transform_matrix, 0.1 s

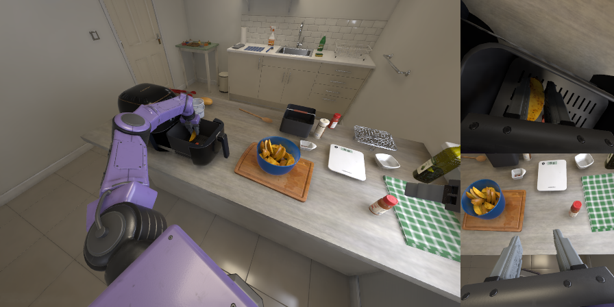R 481 -167 370, 60 24 -76, 37 -93 0, 50. L 547 661 82, 18 10 -98, 49 -87 0, 25. Base. Head 38 46. Camera 114 51 644, 54 43 -72, 62 -78 0
right matrix: 0.710 0.372 0.597 0.481 0.283 -0.928 0.241 -0.167 0.644 -0.002 -0.765 0.370; gripper: 0.050
left matrix: 0.852 0.491 0.180 0.547 0.480 -0.871 0.103 0.661 0.208 -0.001 -0.978 0.082; gripper: 0.025
base: 0.000 0.000 0.000
head: 0.669 0.803

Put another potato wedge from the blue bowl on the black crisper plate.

right matrix: 0.710 0.372 0.598 0.481 0.283 -0.928 0.241 -0.167 0.644 -0.002 -0.765 0.370
left matrix: 0.852 0.491 0.182 0.547 0.480 -0.871 0.104 0.661 0.210 -0.001 -0.978 0.067; gripper: 0.021
head: 0.668 0.803
